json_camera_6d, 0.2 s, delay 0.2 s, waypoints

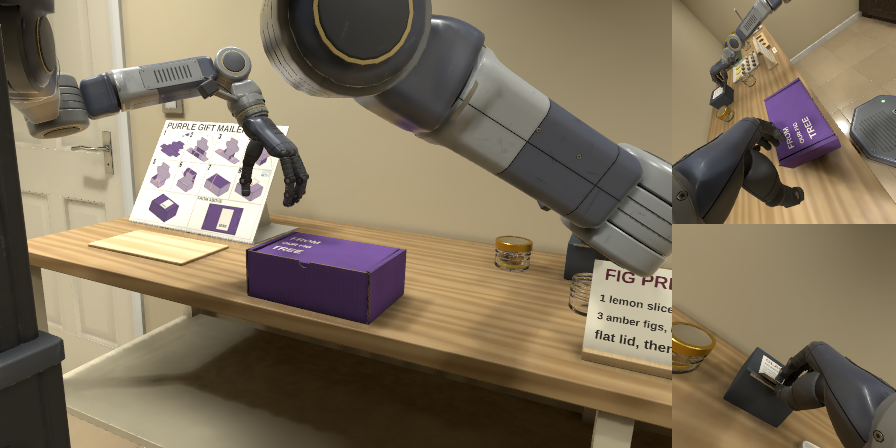R 485 29 926, 26 69 68, 40 -71 57, 0, tips 15 42 124, 21 55 126, 4 55 125, -13 53 122, -27 50 109. L -124 -54 927, -14 97 21, -91 -21 35, 73, tips 15 -3 124, 21 -91 126, 4 -91 126, -12 -91 122, -28 -92 108. Base. Camera 329, 2 -97 -23
{"right": {"position": [0.485, 0.029, 0.926], "rotation": [-0.878, -0.129, 0.462, 0.405, -0.715, 0.570], "gripper": 0.000, "thumb": [0.015, 0.042, 0.124], "index": [0.021, 0.055, 0.126], "middle": [0.004, 0.055, 0.125], "ring": [-0.013, 0.053, 0.122], "little": [-0.027, 0.050, 0.109]}, "left": {"position": [-0.124, -0.054, 0.927], "rotation": [-0.385, 0.143, -0.912, -0.912, -0.212, 0.351], "gripper": 0.073, "thumb": [0.015, -0.003, 0.124], "index": [0.021, -0.091, 0.126], "middle": [0.004, -0.091, 0.126], "ring": [-0.012, -0.091, 0.122], "little": [-0.028, -0.092, 0.108]}, "base": [0.000, 0.000, 0.000]}

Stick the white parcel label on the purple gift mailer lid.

{"right": {"position": [0.490, -0.004, 0.925], "rotation": [-0.876, -0.129, 0.464, 0.409, -0.709, 0.575], "gripper": 0.000, "thumb": [0.017, 0.054, 0.120], "index": [0.020, 0.044, 0.122], "middle": [0.004, 0.049, 0.123], "ring": [-0.012, 0.051, 0.121], "little": [-0.027, 0.050, 0.109]}, "left": {"position": [-0.124, -0.054, 0.927], "rotation": [-0.385, 0.143, -0.912, -0.912, -0.212, 0.351], "gripper": 0.073, "thumb": [0.015, -0.003, 0.124], "index": [0.021, -0.091, 0.126], "middle": [0.004, -0.090, 0.126], "ring": [-0.012, -0.091, 0.122], "little": [-0.028, -0.092, 0.108]}, "base": [0.000, 0.000, -0.001]}
